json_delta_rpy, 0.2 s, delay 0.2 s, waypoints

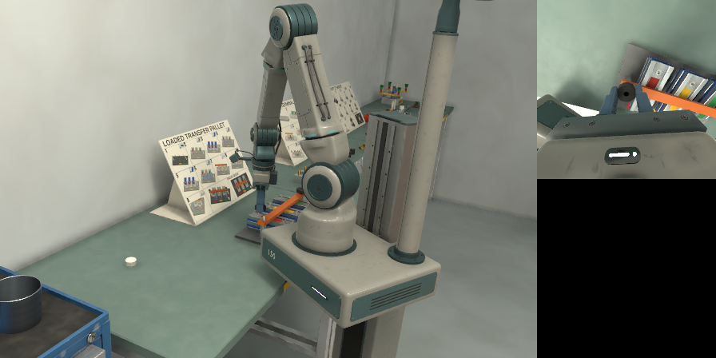R 63 -305 121, 0 1 -100, -59 -81 -1, 31. Base. Camera 806 856 691, -52 -79 -33, -85 53 7

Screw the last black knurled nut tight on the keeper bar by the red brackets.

{"arm": {"position": {"x": -10.5, "y": 4.5, "z": -9.3}, "rotation": {"roll": 0.0, "pitch": -0.1, "yaw": 2.7}, "grip": 0.00}, "base": {"forward": -0.1, "left": 0.0, "turn_left": 0.0}}
